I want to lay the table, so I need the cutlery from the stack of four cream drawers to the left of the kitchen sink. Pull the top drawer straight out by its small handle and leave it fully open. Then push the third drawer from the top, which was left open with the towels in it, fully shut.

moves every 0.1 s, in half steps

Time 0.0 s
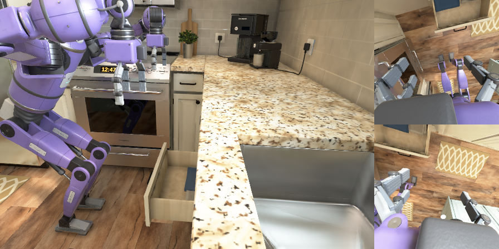C524 R451551417500600500491500400128e370509404 L456554555500600500491500400128e434507635

hold
E510500
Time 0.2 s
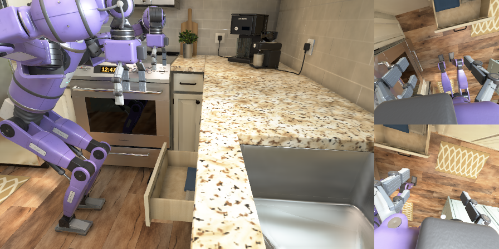C524 R451551417500600500491500400128e370509404 L456554555500600500491500400128e434507635

E532500
E556500
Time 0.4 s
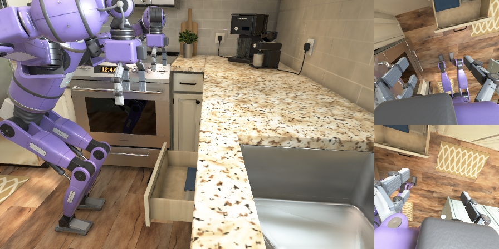C524 R451551417500600500491500400128e370509404 L456554555500600500491500400128e434507635

E565500
E551500
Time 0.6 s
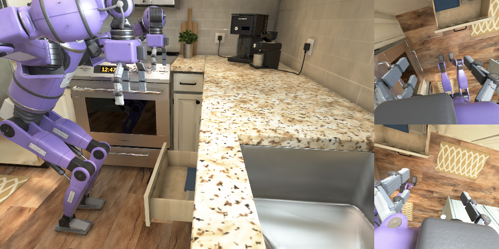C524 R451551417500600500491500400128e370509404 L456554555500600500491500400128e434507635

hold
hold
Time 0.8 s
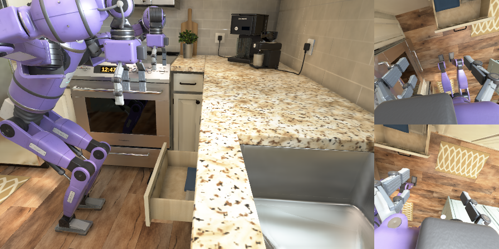C524 R451551417500600500491500400128e370509404 L456554555500600500491500400128e434507635

hold
hold
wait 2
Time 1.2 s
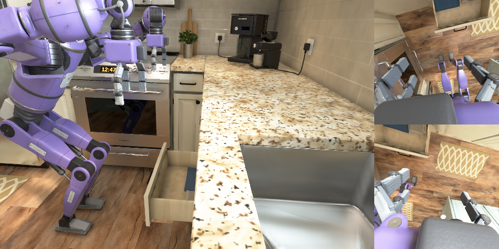C524 R451551417500600500491500400128e370509404 L456554555500600500491500400128e434507635

R498520502502504502496 L507506491502506498496
R497544506502508502488 L516512480504514496488
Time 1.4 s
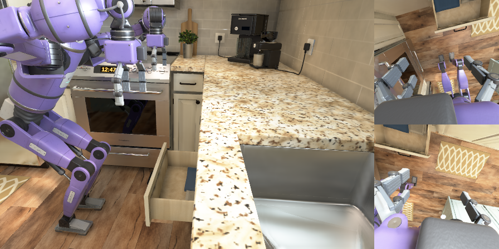C524 R450552418500600500490500400128e369509404 L457554554501600500490500401128e435507634

R497570506504514504500 L525518466507522493500
R493588511507518505480 L530524457509530489481
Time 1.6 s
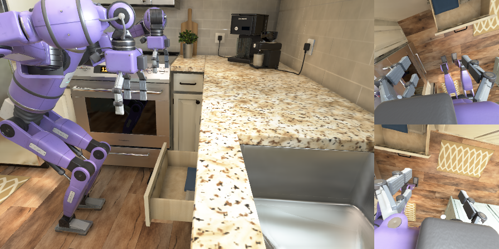C524 R450560418498600502485501401116e369510403 L460556551503600503481503402116e438508630

R493598511507518505500 L536526453509534487500
R491600513507518505488 L536526453509534487489
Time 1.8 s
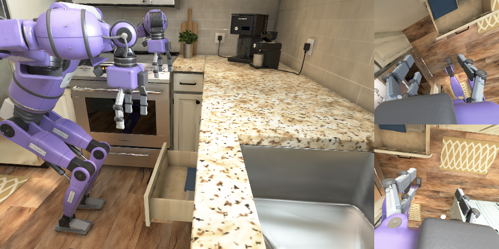C524 R449571420496600504478503403106e368511403 L464559546508599506469508405107e442509624

R491602513507518505500 L536526453509534487500
R491604511508516503486 L538528450509534487489
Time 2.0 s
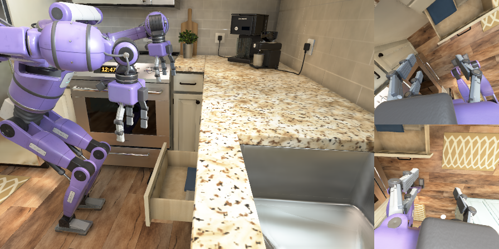C524 R448583421494600507471505404096e369512403 L468562541513599508457513411098e445510618

R491604511508516501500 L538526450509534487500e520504450
R491602513508514501484 L536526451509534487489
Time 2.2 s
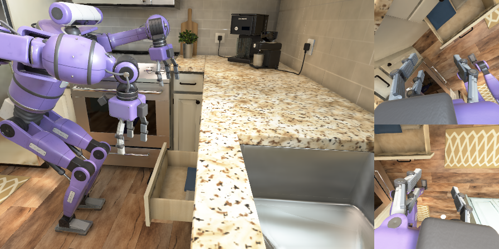C524 R447591422494599510466507406085e370513403 L471565536517598509449517416089e447511612

R491602513506512501500 L536526451509534487500
R491604511506512501482 L538530450509534487489
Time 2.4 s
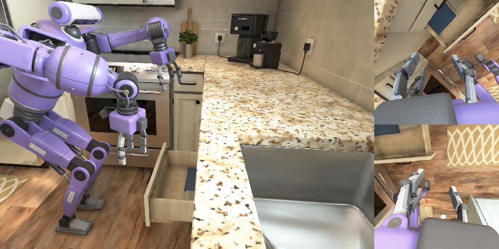C524 R446606424493599513460510409073e373515403 L476568530525596511437524426080e449512606

R491602511508510499500 L538526450509534487500
R491602509508508497479 L536526451509534487489
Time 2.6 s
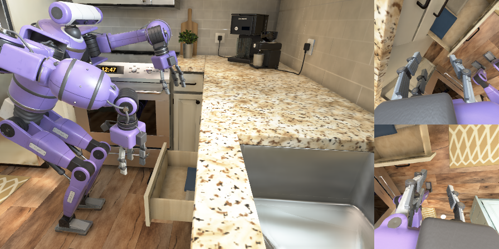C524 R445618425493598517457512411060e375518403 L480571524530595511429530436071e451514601

R489602511508506497500e526526504 L536526451507534487500
R489602511508502495476e531526505 L538528452507534487489
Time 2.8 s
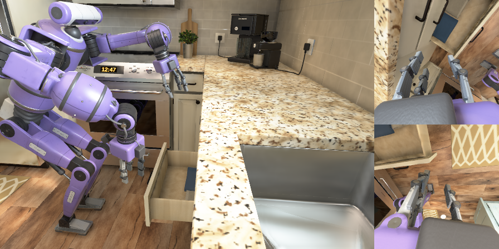C524 R444629426494598520454515412045e378522403 L484574518536593510423535447062e452515596

R493600511505500493500 L538528452509534487500
R489602509505498492488 L536526451509534487490e504508459
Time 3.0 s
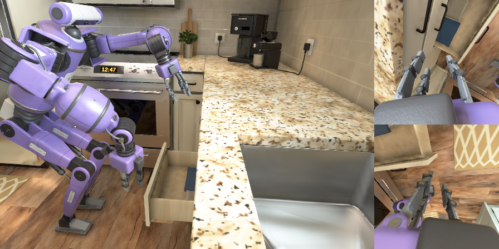C524 R443641428497597522455518413028e382525404 L488577513541591508418541459053e453517592

R487602509507494487500 L536526449509534487500e503506464
R489602509507490485500 L538526450509534487490
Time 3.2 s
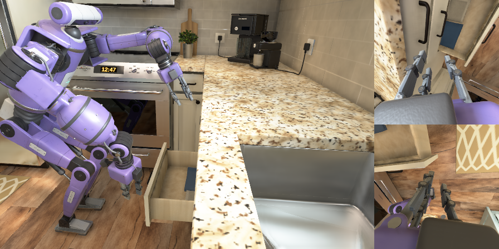C524 R442649428499597524456521413025e385531404 L491580509545589506416544468044e453518587

R487600509504484482500 L538526450509536487500
R487594511504480478500 L536526451507534487492
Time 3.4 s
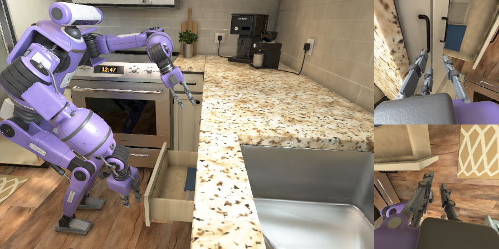C524 R441661430503596527462526411025e387538405 L495583503549587504415549481035e453520583

R489576509502480476500 L532524457507530489500
R493556507502482478500 L529520463507528489496
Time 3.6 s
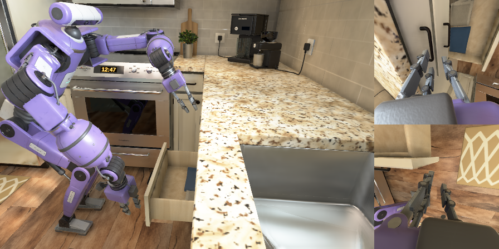C524 R439673431511595529474531409025e386544405 L500586497554584499416554497029e453522580

R494534505501486484500 L522514472503520492500
R496520500499492490500 L515508483502512496500
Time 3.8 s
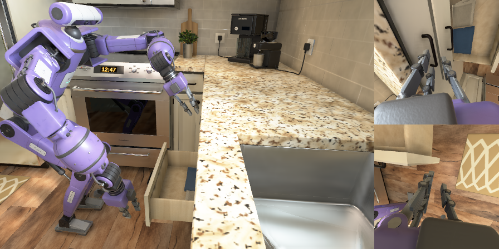C524 R438677431515594530481533407025e385548405 L503588494556583496418556505025e453523578

R500508502 L507504491
R498504502500498498500 L502502498500502498500
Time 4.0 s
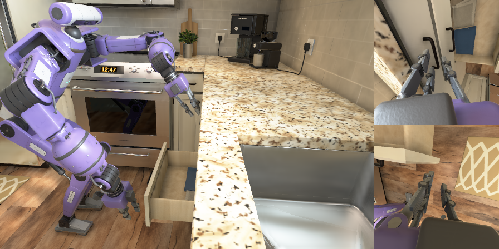C524 R438678431517594530483533407025e384549405 L503589492557582495418557507025e453523577

hold
hold
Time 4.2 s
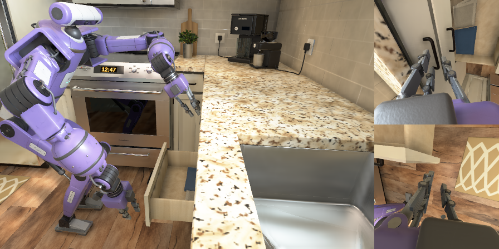C524 R438679432517594530484533407025e384549405 L504589492557582495419558507025e453523577

R500506502502496496500 L512516499
R498514504501490490500 L524534498
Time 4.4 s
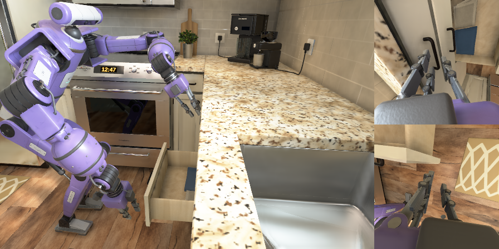C524 R438679432518593531485534407025e383550405 L504590492557582495419558507025e453524577

R497522506499486484500 L530544497e501524486
R497524506498484480500 L530540495500500500475e499520486
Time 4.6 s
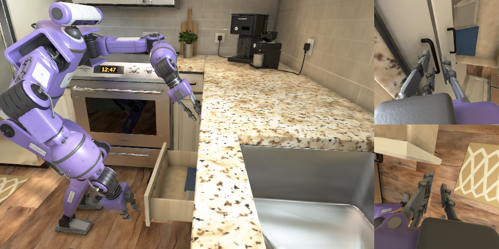C524 R438681432521593532490534406025e381552404 L507594492557582495418557507025e453527575

R495522507500482478500 L524532498e499518488
R495518507500482478500 L518526498
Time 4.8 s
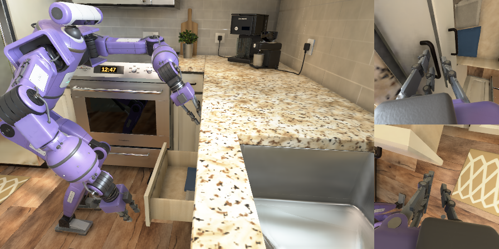C524 R437684433527590533502534406025e377556404 L511599492557582496418557507025e453529574

R495516507498482478500 L510514499
R497512508496484476500 L504502500
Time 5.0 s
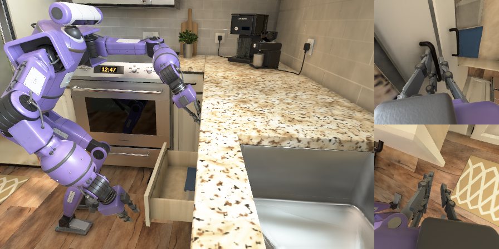C524 R437686434532588535511533406025e373560404 L513600491557582495418557507010e453530573

R495510510498484476500 L498502500
R495506510498484476500 L496502500
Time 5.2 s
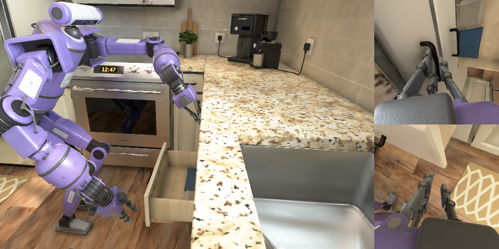C524 R436686435537586535518531407025e367564403 L513600491557582495418558506010e453531573

R495504510498486476500 L486502501
R497502512498488474500 L470502503
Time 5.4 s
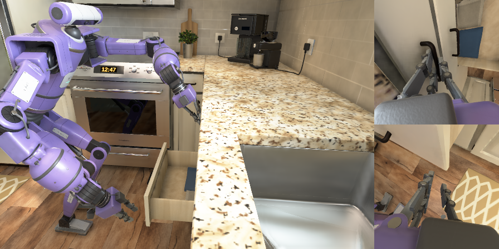C524 R436687436543582538528528408025e360568404 L512600492558582495419558506010e453530573

R497498512496488474500 L452502504502502502500
R497494514496490474500 L430502506503502506500
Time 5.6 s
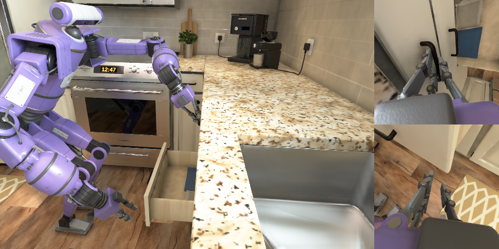C524 R435687437549578539534523409025e353573405 L509600492558581495419558506010e453530575

R497492516496490472500e432546522 L408502508503502510500
R496494518498492472500e428550528 L400502509503502514500e502484518
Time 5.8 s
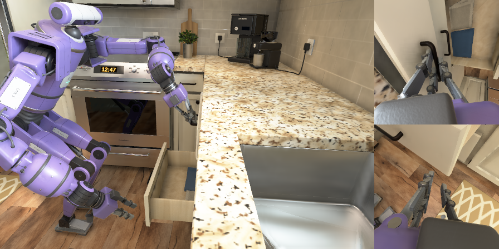C524 R435687439555574539540518410025e345578407 L500600493556583495417556506010e454529577

R500490520498496472500 L396502509504502518500e501486512
R498488524497498470500 L392502510504502522500e501492508
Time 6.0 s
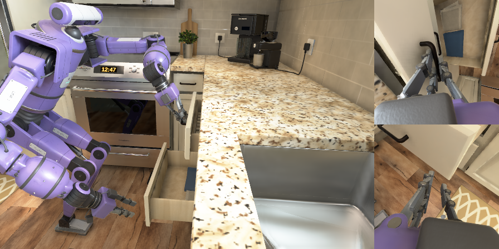C524 R435686441562568540544513411025e338584411 L489600494551586495414551506010e454528579

R500488526497502470500 L388502510504502522500e501494508
R498488526498504472500 L388502510504502522500e500496504
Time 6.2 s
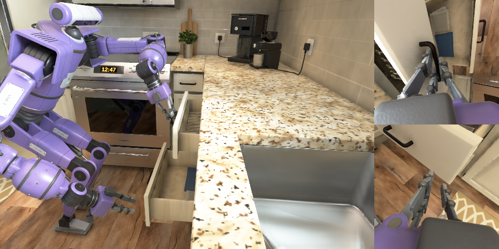C524 R435684444569561539544507411025e329590417 L477600495544589496411545507010e454527580

R501486530500508472500 L388502510504502522500e500498502
R501486532502512474500 L390502510504502522500e500500498
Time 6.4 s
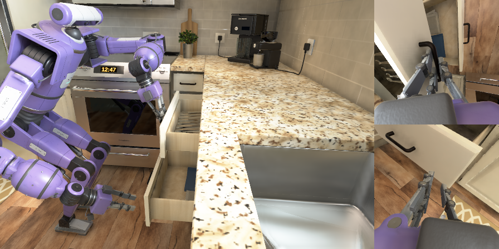C524 R435683447576553537543502410025e322597424 L466600496538593496408538507010e454527580

R501488534502516476500 L388502510504502522500e499502494
R503488532502518478500 L388502510504502520500e499504490
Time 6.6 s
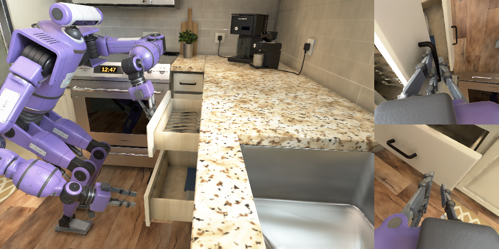C524 R435681450581548534539499408025e316603434 L457600496533595497406533507010e454527580

R503490532502520480500 L388502510504502520500e499506486
R501492534504522482500 L388502510504504522500e498508482
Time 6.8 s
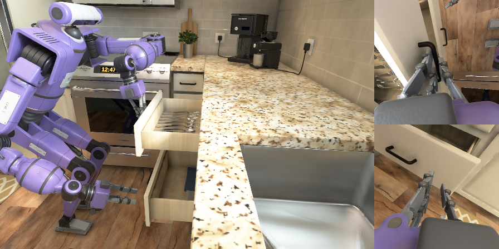C524 R435680453587541528532497405025e311609445 L445600497526596497404526507010e454527578

R501492534506524481500 L388502510504504522500e501512484
R503492530507524483500 L390502510504504522500e498514476
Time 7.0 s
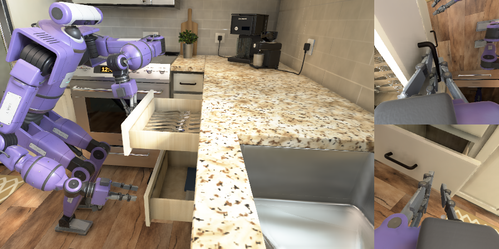C524 R435679457592534521524497403025e308614458 L434600498519598498402519507010e454529577

R503496530507524485500 L401502511503504516500e498510474
R503496530507524487500 L413502510503504510500
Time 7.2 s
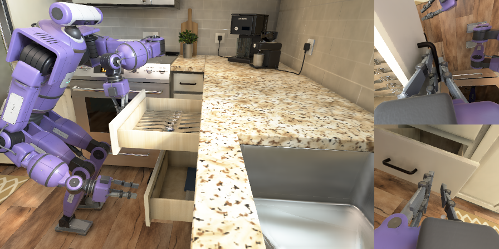C524 R436679461596527511512499401025e307617471 L420600500511599498401512507010e453530574

R502498528507524489500 L434502508
R504498524507522489500 L452502506502504504500
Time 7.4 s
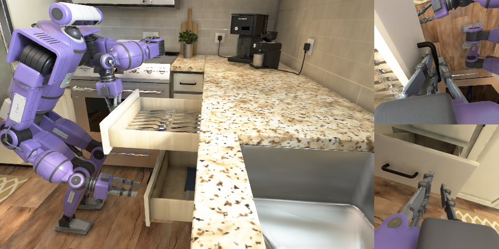C524 R436678464597522503503501400025e308619483 L412600500510599498401510507010e453530571

R502500518507516491500 L466502505
R499500514503512494500 L474502504
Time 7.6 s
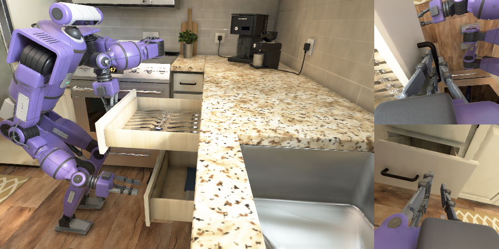C524 R436678466598519498497504400025e309620492 L409600501509600498401509507010e453531569

R501500506502506498500 L484502503
hold
